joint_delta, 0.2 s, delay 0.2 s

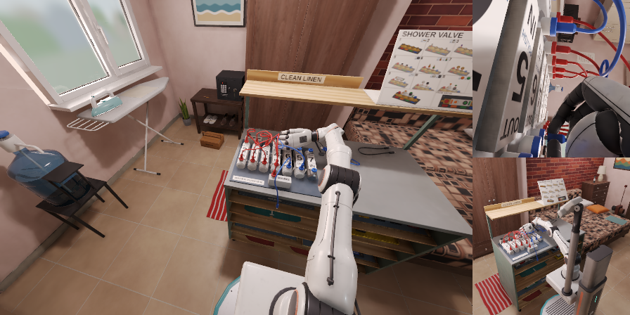R joints 12 71 34 25 126 144, 811 112 948, 48 73 -49, -77 62 17, 0, tips 18 53 153, 26 80 157, 9 63 89, -15 61 80, -31 59 72. Torso joints 470. Base. Head 14 43. Camera 22 175 1541, 71 17 -69, 23 -97 0

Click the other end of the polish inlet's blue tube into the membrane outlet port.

R499507500501495498501t509525487i505474484m500500500r500500500l501500501 B500500500
